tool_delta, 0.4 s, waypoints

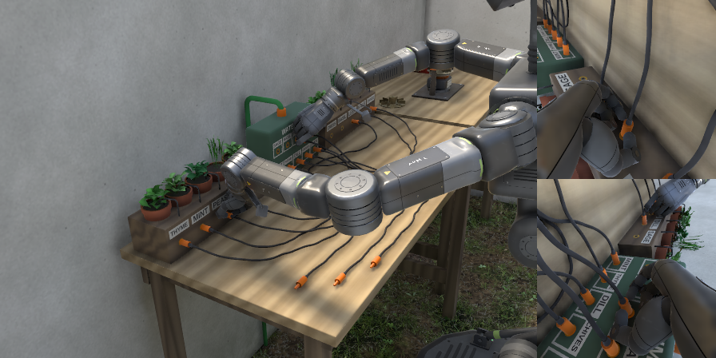R 59 621 1500, -54 74 41, -52 9 -85, 9, tips 21 30 107, 18 63 108, 7 45 63, -11 43 56, -22 42 52. L -147 688 1193, -65 72 22, -60 -31 -74, 10, tips 18 -29 106, 18 -64 108, 7 -44 72, -10 -40 64, -22 -40 56. Base. Camera 1524, -3 44 90, 100 6 0

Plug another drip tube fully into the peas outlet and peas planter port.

R514502491502500502501t498500500i500501500m500499505r500499502l501498503 L512500492498500499501t501500500i501500499m500501501r500500502l500499501
